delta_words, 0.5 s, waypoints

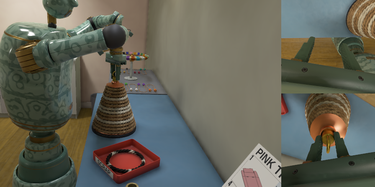R -112 312 1210, 0 100 0, -70 0 72, 27. L -135 243 1442, 1 100 0, -15 0 -99, 58. Base. Camera 598, 2 31 95, 100 -6 0

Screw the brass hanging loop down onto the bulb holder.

R right 0 tipaway 1 cw 63 close 9 L right 0 B500500500
